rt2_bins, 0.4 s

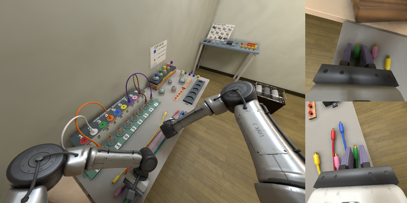R 480 -352 23, 29 -76 -58, -93 -36 0, 19. L 275 54 23, -44 68 -59, 84 55 0, 27. Base. Camera 232 -34 610, 62 -30 -73, -43 -90 0

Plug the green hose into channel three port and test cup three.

0 128 128 128 128 128 128 255 128 128 128 129 129 128 254 128 128 128
